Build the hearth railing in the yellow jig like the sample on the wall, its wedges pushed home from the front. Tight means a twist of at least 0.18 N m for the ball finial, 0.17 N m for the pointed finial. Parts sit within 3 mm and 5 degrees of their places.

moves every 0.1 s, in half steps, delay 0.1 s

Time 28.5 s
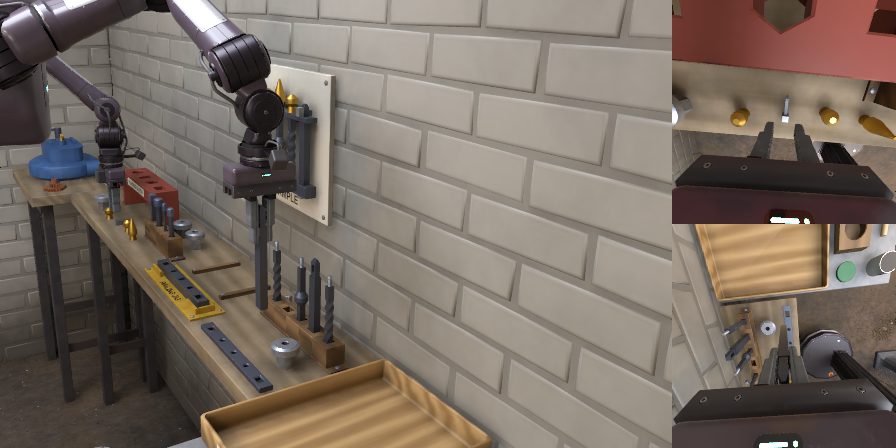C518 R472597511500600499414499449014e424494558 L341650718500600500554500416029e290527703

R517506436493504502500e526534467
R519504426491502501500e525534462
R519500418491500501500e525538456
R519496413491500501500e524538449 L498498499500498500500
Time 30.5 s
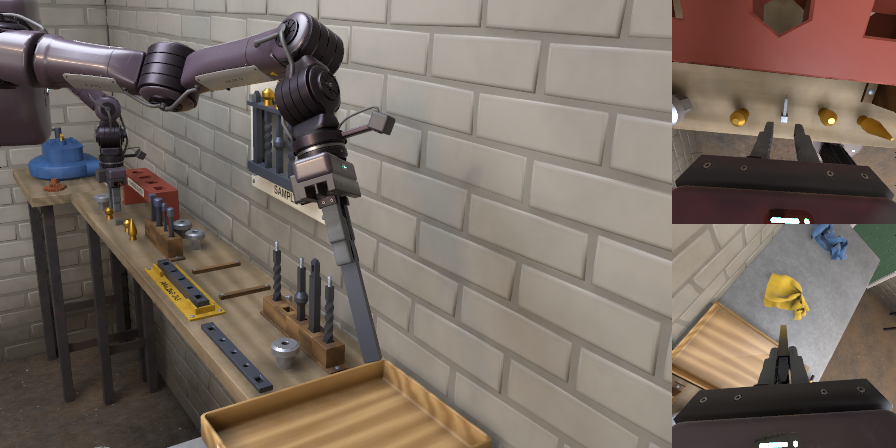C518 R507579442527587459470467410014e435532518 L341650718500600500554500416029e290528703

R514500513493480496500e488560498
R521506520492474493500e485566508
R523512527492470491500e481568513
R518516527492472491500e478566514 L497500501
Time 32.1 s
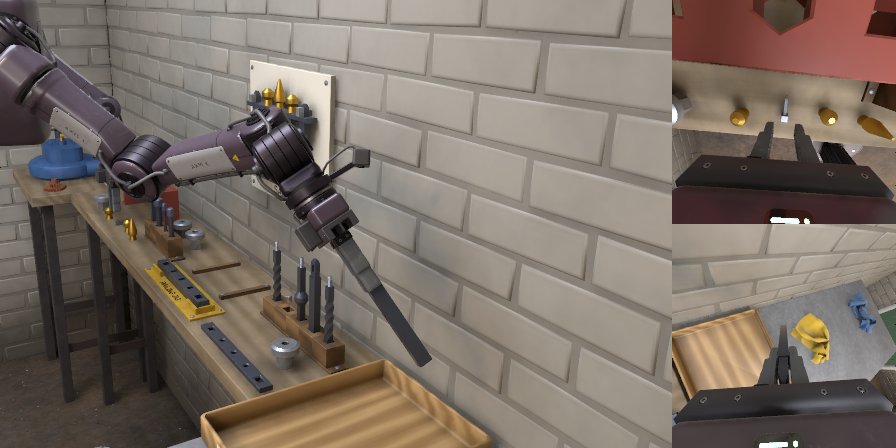C518 R516593456558577472514457411014e421570526 L341650718499600500554500416029e290528703

hold
hold
R496494501
R496492501
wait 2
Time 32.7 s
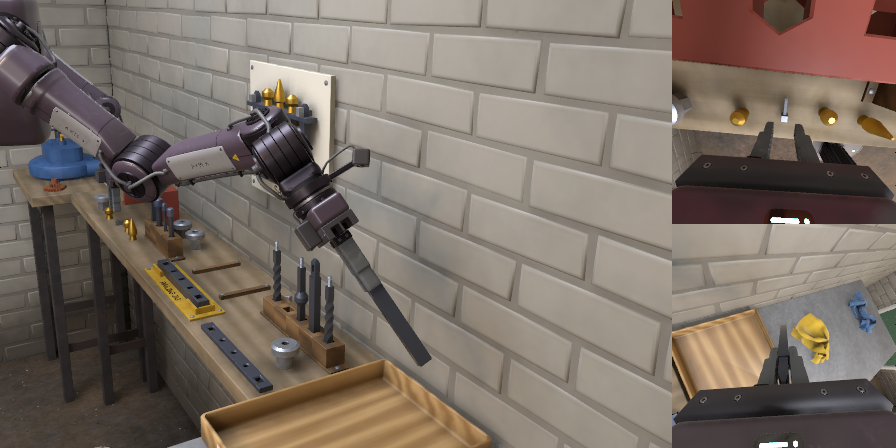C518 R516593456558577472514457411014e421570526 L341650718499600500554500416029e290528703

hold
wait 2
R499492497500498500500
R499488491499496502500e502496482
R498482487499494504500e503494473
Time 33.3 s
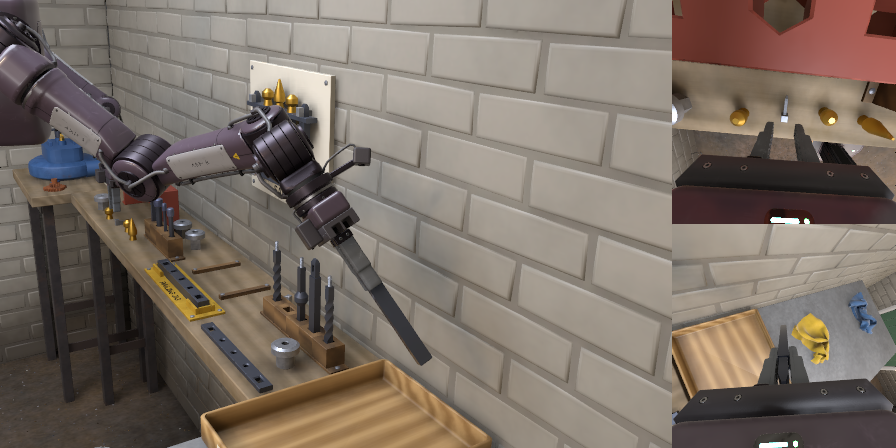C518 R516592456558577473516457411014e421570526 L341650718499600500554500416029e290528703

R498480482499490504500e504488470
R500476481498488506500e505482466
R501472479499486508500e508478458
R501468477499482510500e510472453
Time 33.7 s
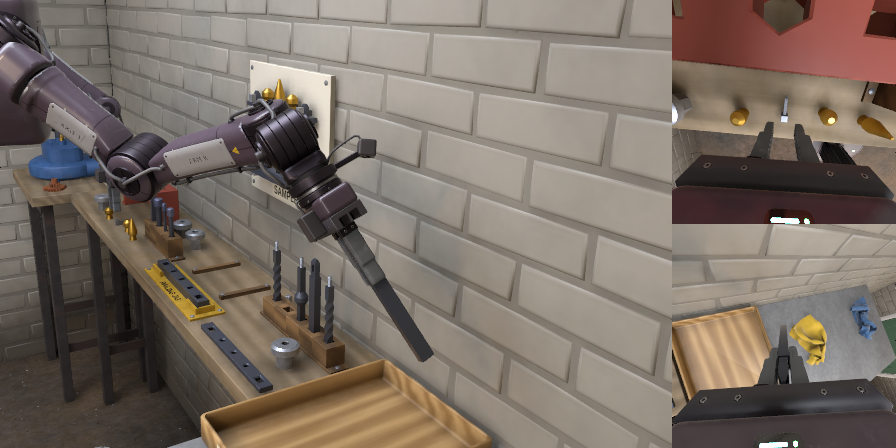C518 R517588452555580477525458413014e422568519 L341650718499600500554500416029e290527703

R501462473496478511500e509464448
R501456473495472515500e510454446
R498454476494466519500e511444442
R496454480493460521500e509440448
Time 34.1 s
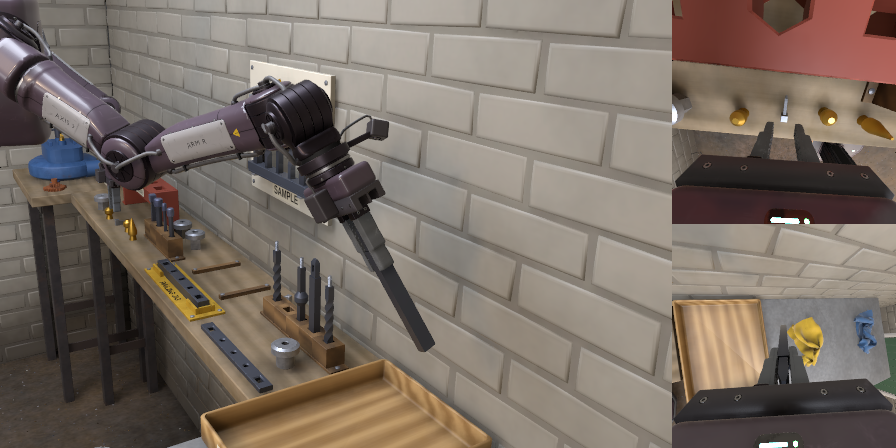C518 R518580446549586485546460421014e424560507 L341650718499600500554500416029e290528703

R497456484490456522500e508434452
R498460489486454523500e506432462
R496464492482452521500e507432467
R496470499480448521500e504430470
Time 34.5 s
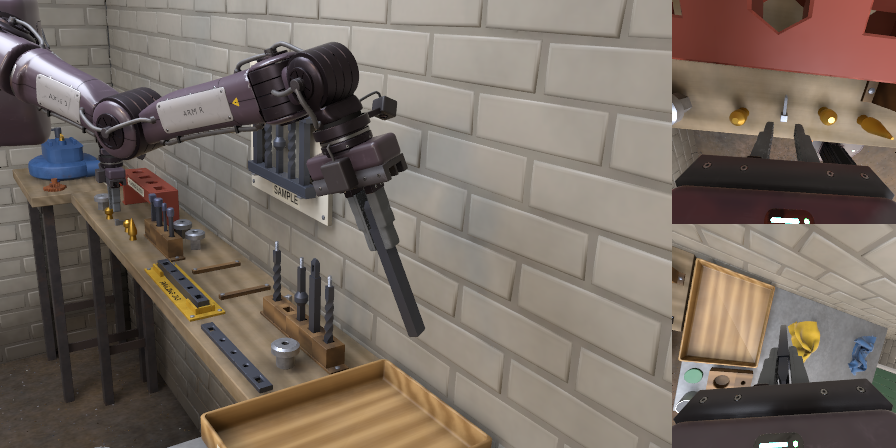C518 R518572443535593491577466446014e425546497 L341650717499600500554500416029e290528703

R499476502478446520500e505426479
R501484504475442519500
R507492511464424519500
R514500520457416515500e503502503
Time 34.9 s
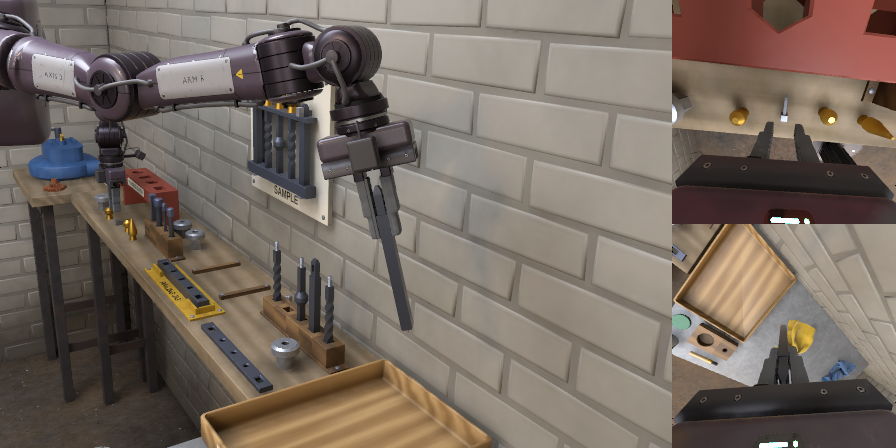C518 R519569442524596486596474492014e426532492 L341650717499600500554500416029e290528703

R514514526461424510500
R510522527467436504500
R506526525473448499500
R501528523476454496500e479552489
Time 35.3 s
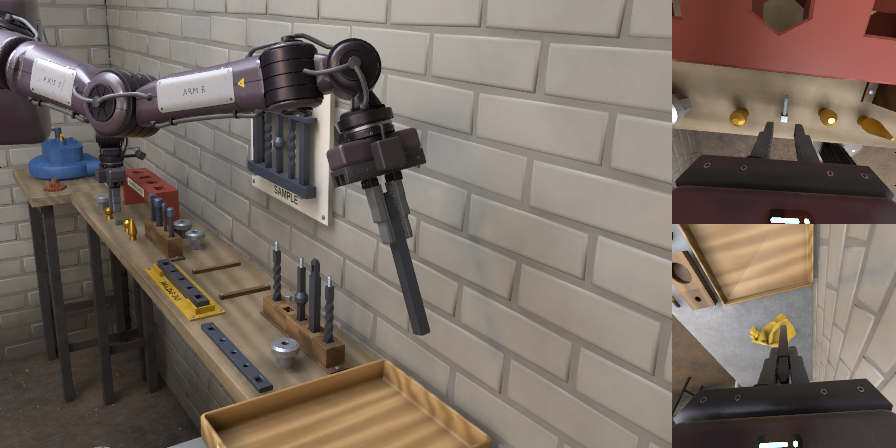C518 R523573448530591473586486550014e425538492 L341650718499600500554500416029e290527704

R495528521479460495500e474544483
R490528518481466494500e471540480
R488528517483470494500
R487526514485474495500
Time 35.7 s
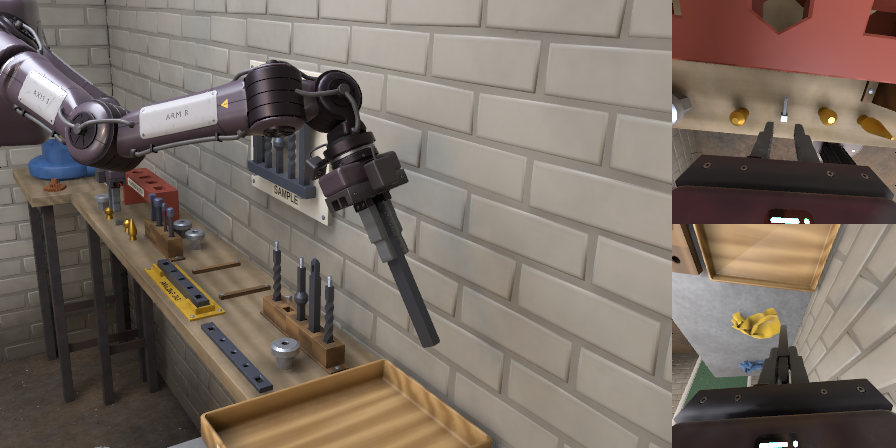C518 R522581452542585469567494574014e419549488 L341650718499600500554500416029e290528703

R485524512489478494500
R484522509491480495500e468516476
R485518508491484495500e470508475
R485514506491488495500
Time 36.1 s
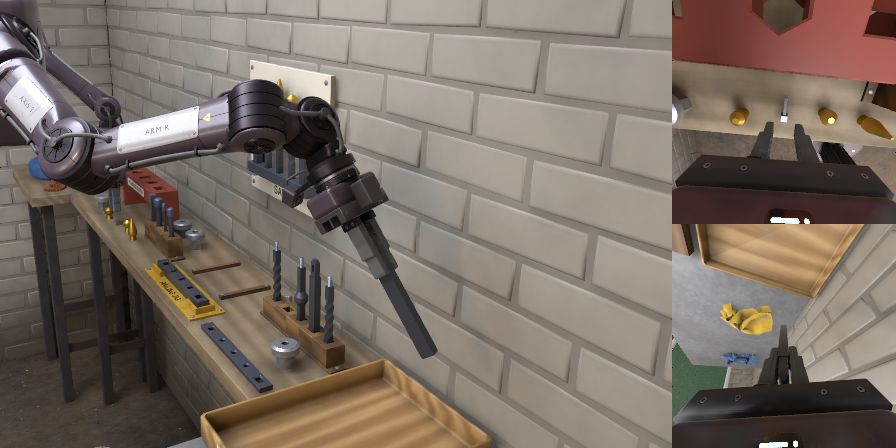C518 R520587454551581470553498585014e411556483 L341650718499600500554500416029e290528703

R485514508493488496500
R485510506495490496500
R489508502497492497500
R490506503497494497500
